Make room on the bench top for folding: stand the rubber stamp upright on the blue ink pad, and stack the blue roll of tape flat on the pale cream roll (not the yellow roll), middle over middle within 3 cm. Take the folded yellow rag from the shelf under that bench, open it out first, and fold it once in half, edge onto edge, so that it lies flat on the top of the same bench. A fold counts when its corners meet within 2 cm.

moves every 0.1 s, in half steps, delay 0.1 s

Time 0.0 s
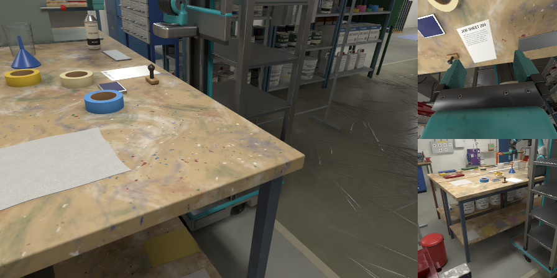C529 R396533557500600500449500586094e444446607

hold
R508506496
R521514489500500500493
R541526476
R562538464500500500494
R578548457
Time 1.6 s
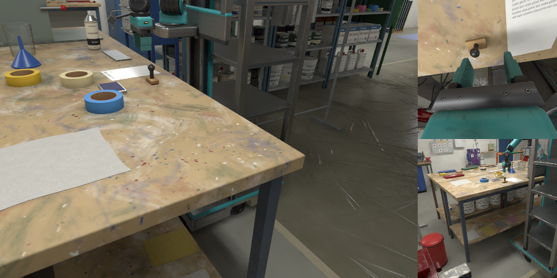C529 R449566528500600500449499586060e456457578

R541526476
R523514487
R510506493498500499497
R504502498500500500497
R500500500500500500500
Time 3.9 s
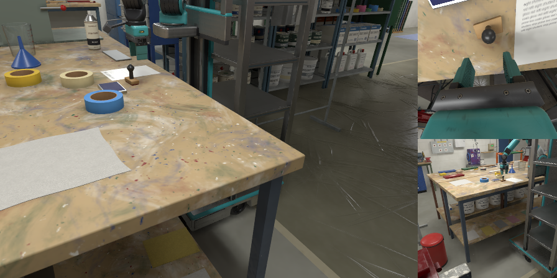C529 R441570524500600500447500585057e451461573

R467500490500490500500
R478500493500492500500
R490498497
R496500499
hold
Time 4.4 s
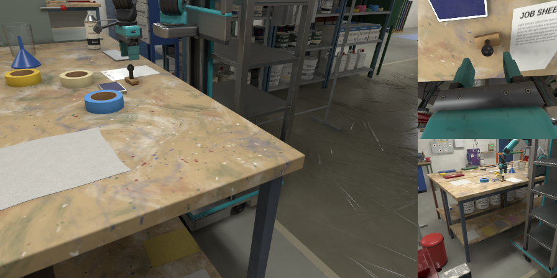C529 R434570522500600500440500580057e448462572

hold
R500514500
R500532500
R500548500
R500554500
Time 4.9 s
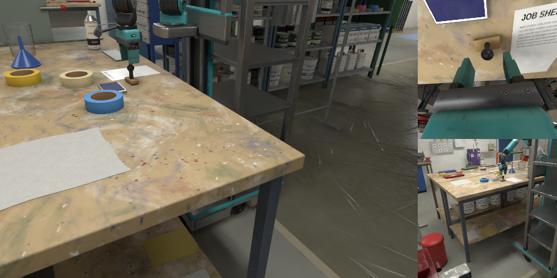C529 R434575521500600500440500580057e447464570

R500548500
R500534500
R500518500
R500508500
hold
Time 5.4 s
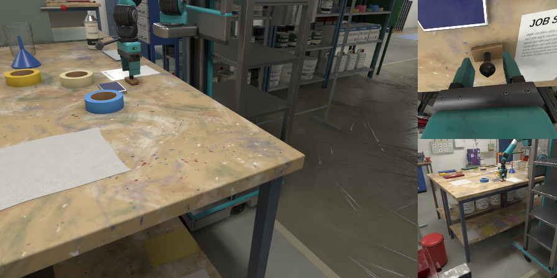C529 R434584521500600500440500580057e446470565

hold
hold
R500500500500500500460
R500500500500500500460
R500500500500500500460
R500500500500500500472
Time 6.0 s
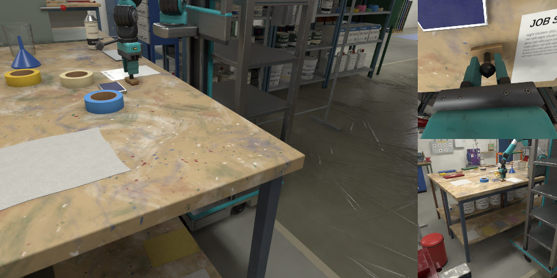C529 R434584522500600500440500580026e446470565

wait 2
R500492500
R500478500
R499460494
R495442486
R483446467500504500500
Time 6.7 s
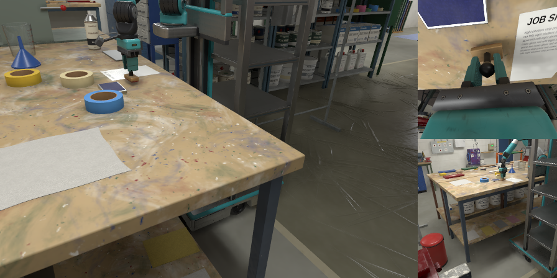C529 R433580521500600500440500580026e446468567

R468468440500510500500
R458490423500512500500
R460500424500510500500
R467502437500508500500
R478502456500506500500
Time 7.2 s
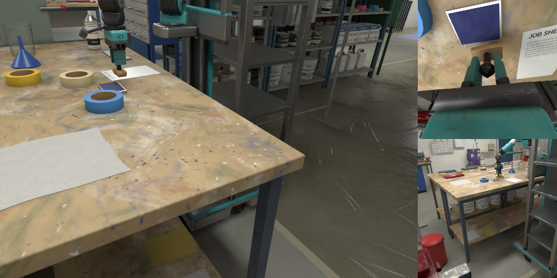C529 R426572506500600500446500584026e443472563

R487502475
R493502490
hold
hold
R496508499
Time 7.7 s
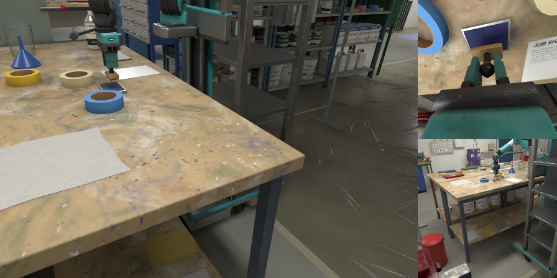C529 R422573500500600500449500586026e441477560

R488518499
R487528497
R491528498
R496528499
R497522500499500502532
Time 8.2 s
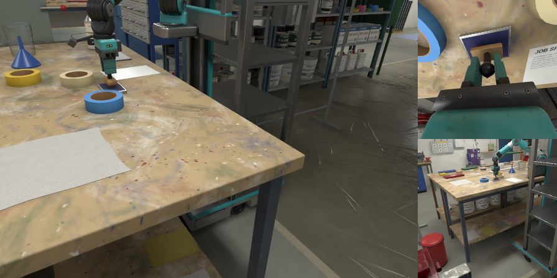C529 R420578500500600500449500586026e440480558

hold
R500504500
hold
hold
hold
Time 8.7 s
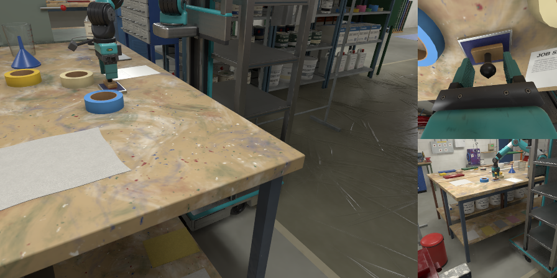C529 R420581499500600500449500586058e439482557

R500484500
R500464500
R502440501
R502428497
R509434479496490502500
R514454458492478504500
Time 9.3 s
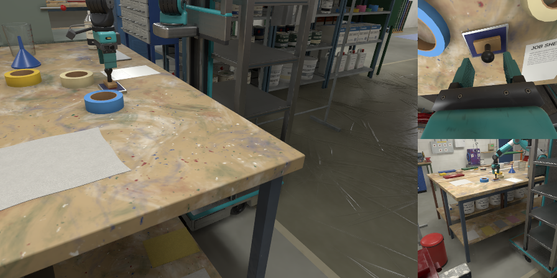C529 R420568499499600499448500585058e442475561

R521480446490470507500
R523498440488468509503
R524506435487466510500
R524508435487466510500
R526508437488466509500
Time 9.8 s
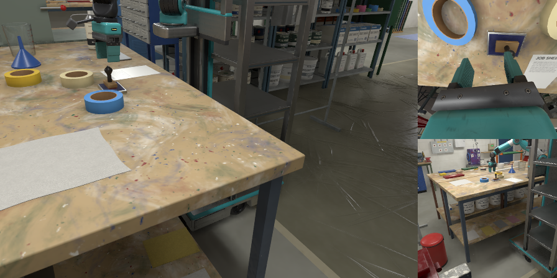C529 R425564486494599490429503570061e445479558

R524508438488466509500
R524506438487468507500
R524506435486466509500
R523508437487466510500
R524514438488468509500
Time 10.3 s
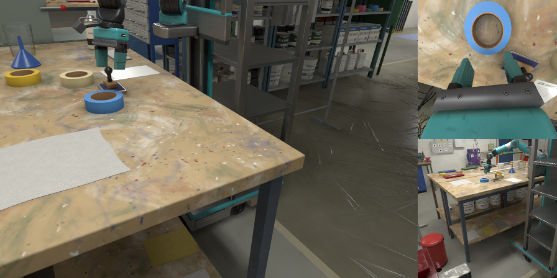C529 R431566469492597477410503544061e449487551

R521532446490472507500
R517548458491476506500
R510546477
R503534492497496500500
R501520498
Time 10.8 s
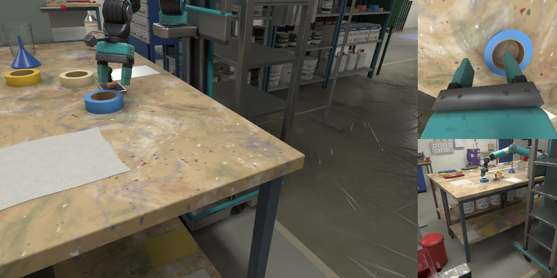C529 R436575457492594467403500523061e451500545

R500510500
hold
hold
hold
R499514502
R499530502
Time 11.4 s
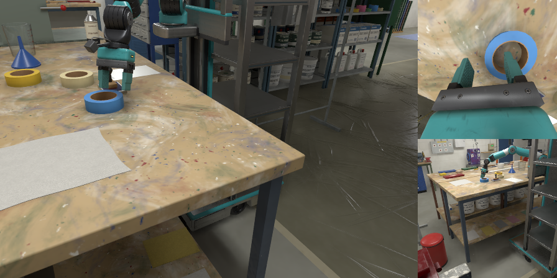C529 R436578456493594467403500522061e451502545

R499546502
R500550500
R500546500
R500532500
R500516500
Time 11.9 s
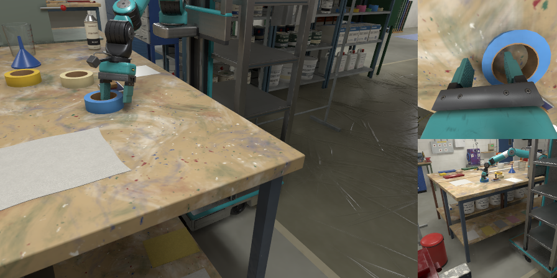C529 R436588457493594467403500523061e451508543

R500508500
hold
hold
hold
R500498500500500500460
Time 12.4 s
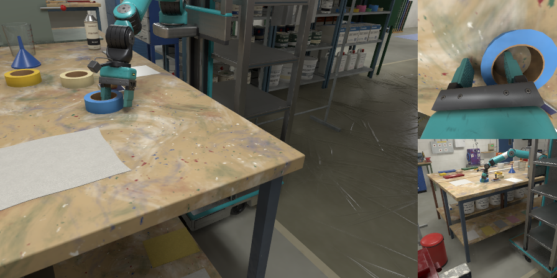C529 R436591456493594467403500523061e451510543

R500500500500500500460
R500500500500500500460
R500500500500500500464
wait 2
R500496500
R500482500
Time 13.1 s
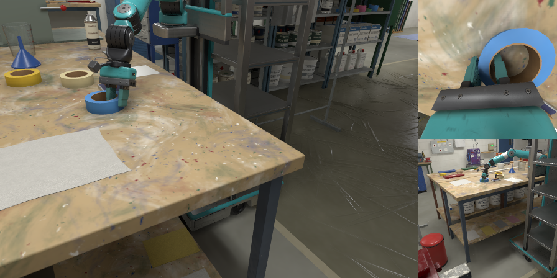C529 R436591456492594467403500523027e451510543

R500464500
R500436500
R499416502
R497402508
R487408517500504500500
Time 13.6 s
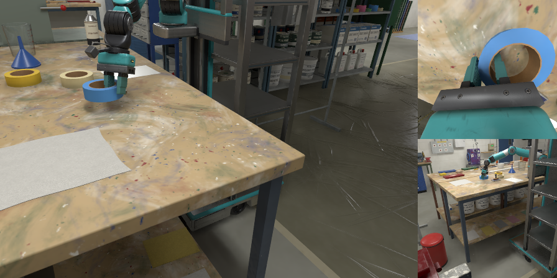C529 R436578457493594466403500523027e451502545

R467428540500510500500
R446456564502514501500
R434478580502516501500
R431492583500518500500
R428500588500518500500
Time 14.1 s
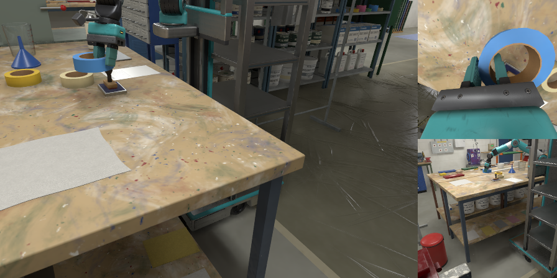C529 R426563469489594467405500531027e447483554

R429500587502518501500
R430500585502518501500
R430498585500518500500
R429498587500518500500
R430502585502518501500
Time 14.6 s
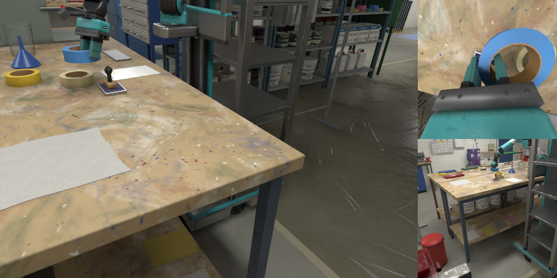C529 R407563492484594469411500547027e439471566

R440518575502516501500
R452534559500514500500
R472540534
R489534512
R499520502
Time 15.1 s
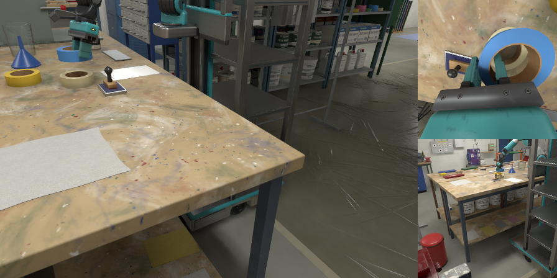C529 R393568509481594471418501557027e432468572

hold
hold
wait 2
R497514498
R496528495502502501500
R495538494
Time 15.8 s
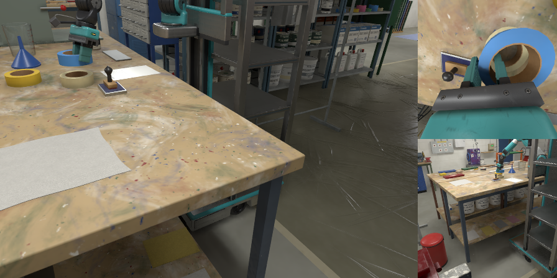C529 R393572509480594471418500557027e431470571

R498538496500500500500
R497534500
R500524500500500500525
R500514500
hold
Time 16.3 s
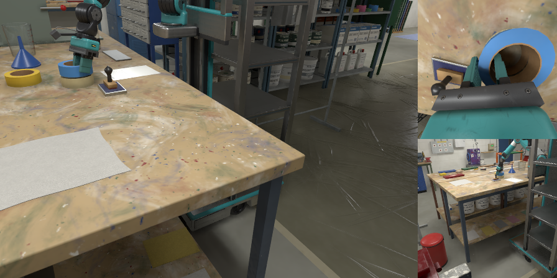C529 R392581508480594472418500558027e428476567

hold
hold
hold
R500482500
R500462500
R503434500
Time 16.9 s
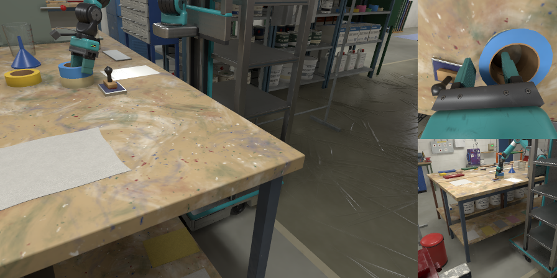C529 R392579508480594472419500558052e429475567

R508418496501500498504
R529414482505500496500
R553434467509500494507
R576462453512498491500
R590484445513498490505
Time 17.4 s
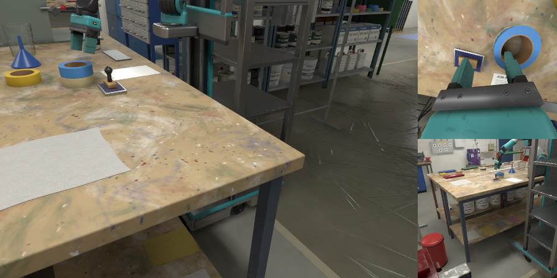C529 R402560502484596477418500558061e438467571

R595500442516500489500
R598500441516500489506
R599500440516498489500
R596500443516498489505
R598500441514498488500
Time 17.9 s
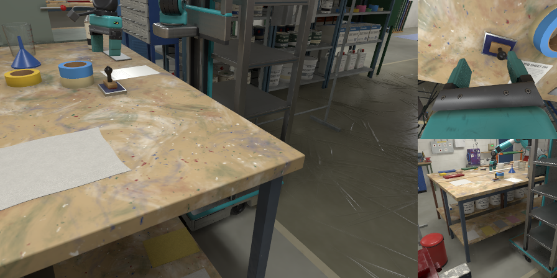C529 R425559488493599490418500557077e446474561

R597500446513498490500
R603502458510496493500
R609502470506494495500
R611502484504494495500
R613504493501492498503
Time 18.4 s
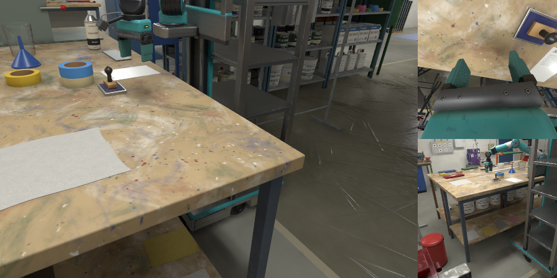C529 R455560476500600500416500554077e459486551

R614506502500490500500
R614504502500490500500
R610504501500490500500
R614506502500490500500
R613504503500490500500
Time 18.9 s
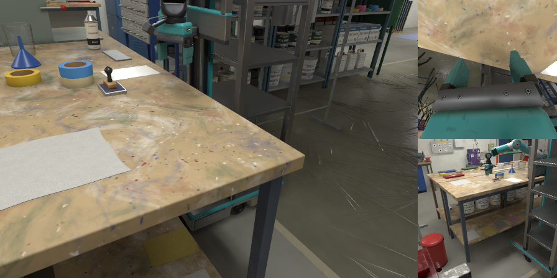C529 R482561476499600500412499547080e472488550

R611504506501490498503
R613506513500490497500
R610506521498492499507
R611506529500492500500
R607506534500492500504
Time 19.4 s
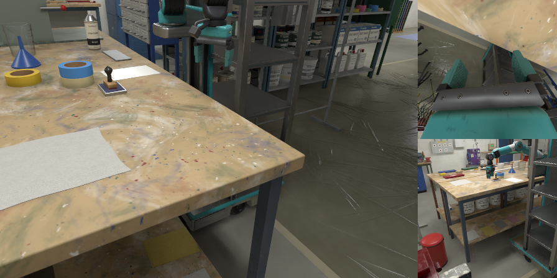C529 R512562480500600500408500539088e487492551

R603508533500492500500
R593506530500492500500
R567506524
R541502516
R520502507500498500500
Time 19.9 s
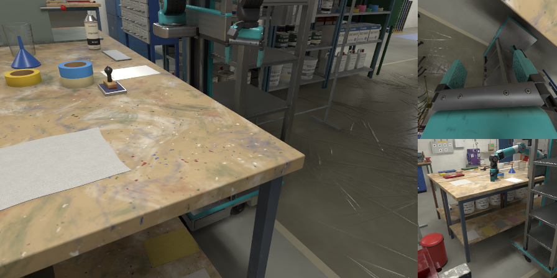C529 R535564487499600500406499534092e500496555

R510500503
hold
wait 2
R500502500
R500506500
R500514500e497510500
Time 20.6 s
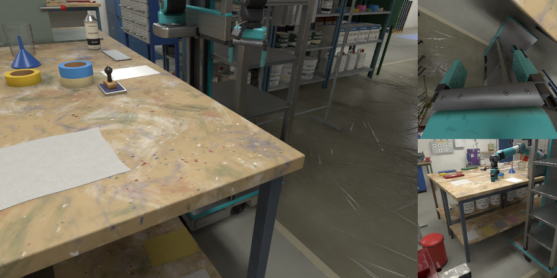C529 R537564488499600500406499533092e502497555

R500520500e497518500
R499526502e497526500
R500530500e497532500
R500538500e497538500
R500544500e498540499
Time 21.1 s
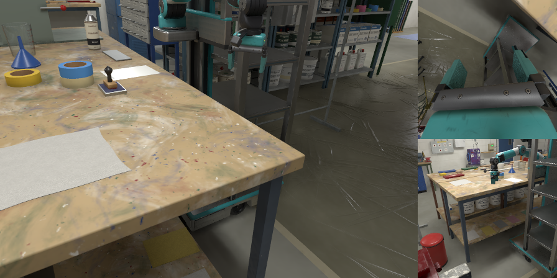C529 R537570488500600500406500533092e502502555

R500546500e498540499
R500540500e498536499
R500536500e497534500
R500532500e497534500
R500534500e497536500
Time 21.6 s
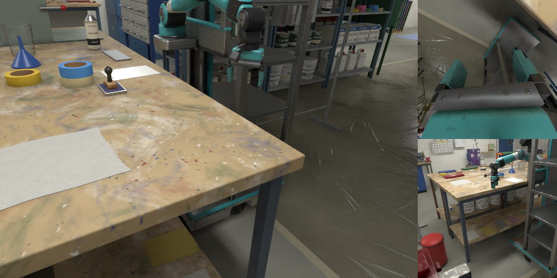C529 R537581488500600500406499533092e502512555

R500536500e497536500
R500538500e497538500
R500536500e497538500
R500538500e497538500
R500540500e498540499
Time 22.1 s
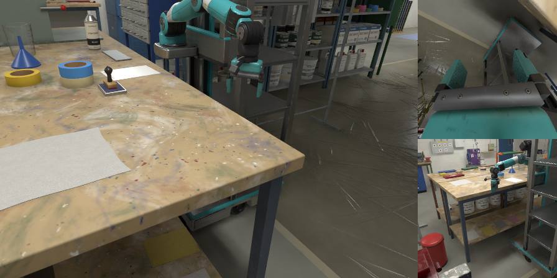C529 R537591488500600500406500533092e502522555

R500538500e498538499
R500538500e497536500
R500536500e497536500
R500536500e497538500
R500536500e497538500
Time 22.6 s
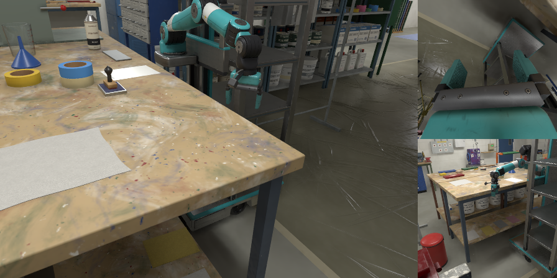C529 R537602488499600500406499533092e502534555

R500540500e497540500
R500540500e498540499
R500540500e498538499
R500536500e497536500
R500538500e497536500
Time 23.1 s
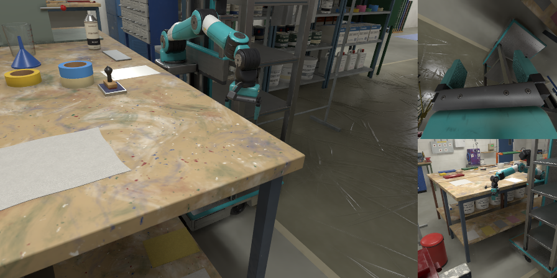C529 R537611488499600500406499533092e502542555

R500536500e497536500
R500538500e497536500
R500536500e499536502
R500536500e497538500
R500538500e499540502
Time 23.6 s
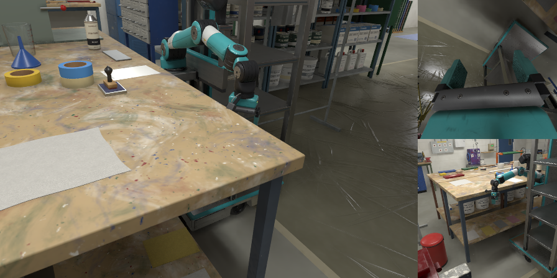C529 R537621488500600500406499533092e502552555

R500540500e497540500
R500538500e498538499
R500538500e498538499
R500538500e498538499
R500538500e499538502
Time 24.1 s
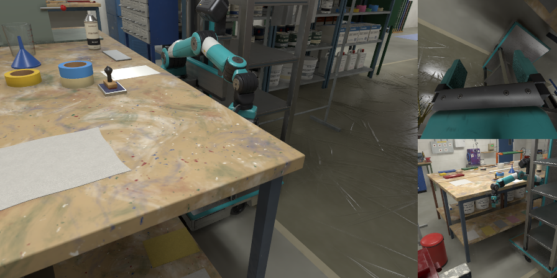C529 R537631488499600500406499533092e502562555

R502536501e499538502
R502538501e499540502
R500544500e498542499
R500542500e498540499
R500538500e498536499
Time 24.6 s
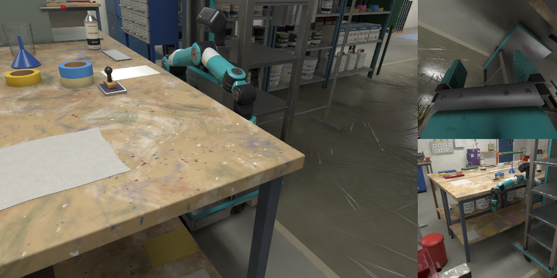C529 R537642488499600500406499533092e502573555

R500534500e497534500
R500534500e497536500
R500538500e497538500
R500538500e498538499
R500538500e498538499
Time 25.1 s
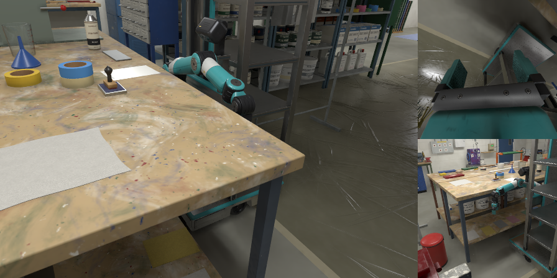C529 R537652488500600500406500533092e502582555

R500536500e497536500
R500538500e497538500
R500532500e497536500
R500528500e497534500
R500518500e497526500
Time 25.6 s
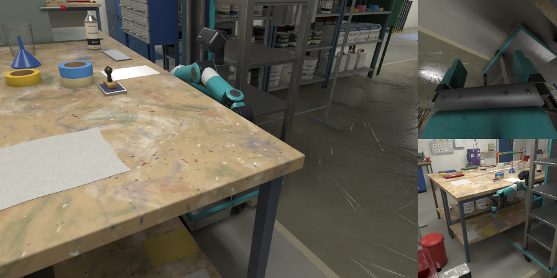C529 R537661488500600500406499533092e502592555

R500512500e497516500
hold
hold
hold
hold
R500504500
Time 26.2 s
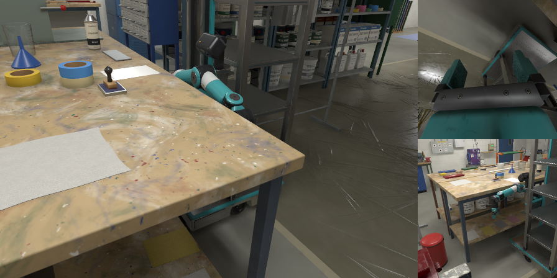C529 R537664488500600500406500533092e501596555

R500510500e498508499
R500520500e498520499
R500532500e497532500
R500542500e498538499
R500546500e498540499
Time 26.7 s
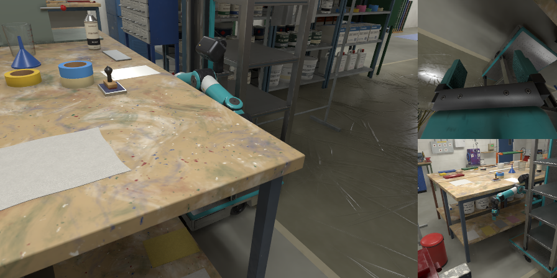C529 R537669488500600500406500533092e501600555

R500548500e498542499
R500540500e497538500
R500534500e497534500
R500536500e497536500
R500538500e497538500
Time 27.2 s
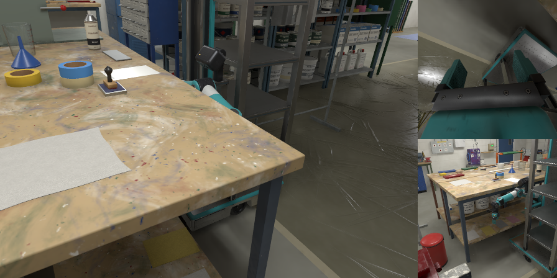C529 R537680488500600500406500533092e502610555

R500536500e497538500
R500538500e498538499
R500540500e498538499
R500536500e498536499
R500534500e497534500
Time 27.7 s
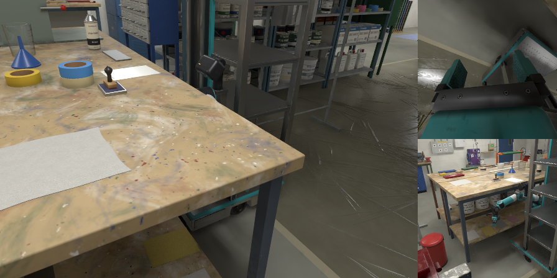C529 R537691488499600500406499533092e502621555

R500534500e499536502
R500538500e497540500
R500540500e498542499
R500544500e498542499
R500540500e498538499
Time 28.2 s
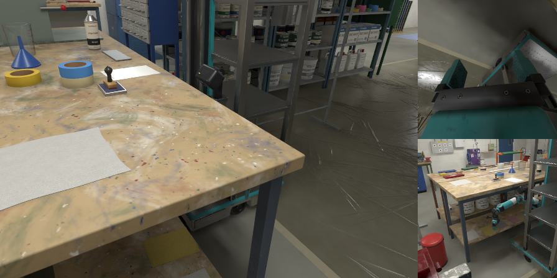C529 R537701488499600500406499533092e502631555

R500536500e499536502
R500536500e499536502
R502538501e497538500
R502532501e499536502
R500522500e499532502
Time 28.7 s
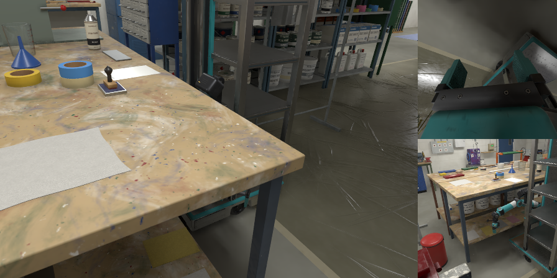C529 R537711488500600500406499533092e502643555

R500510500
hold
hold
hold
hold
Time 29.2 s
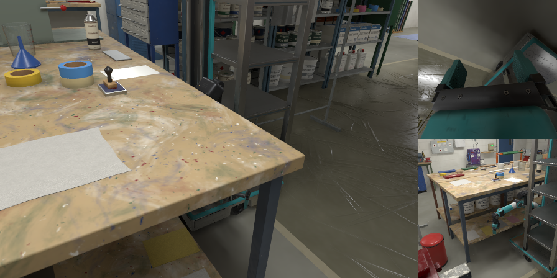C529 R537713488499600500406499533092e501645555

R485504493500506500500
R468504486498512499500
R447506477500520497500
R431508472501528498500
R415510466500534500500
